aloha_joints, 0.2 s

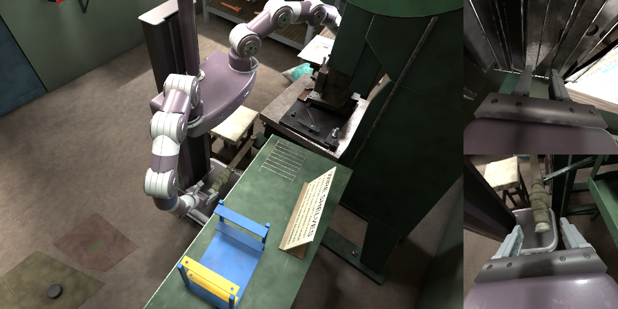R joints 64 94 20 85 32 38 -12, 154 -215 661, -4 82 -57, 100 5 0, 75. L joints 57 58 27 48 37 36 -69, 441 633 872, 44 4 -90, -25 96 -8, 35. Torso joints 743. Base. Camera 622 -715 1786, -35 51 -79, 82 57 1
[0.996, 1.011, 0.466, 0.839, 0.638, 0.629, -1.205, 0.37, 1.121, 1.645, 0.353, 1.476, 0.551, 0.665, -0.212, 0.80, 0.743, 0.000, 0.000, 0.000]

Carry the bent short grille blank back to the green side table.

[0.997, 1.012, 0.465, 0.838, 0.636, 0.631, -1.205, 0.00, 1.121, 1.645, 0.353, 1.476, 0.551, 0.665, -0.212, 0.80, 0.743, 0.000, 0.000, 0.000]
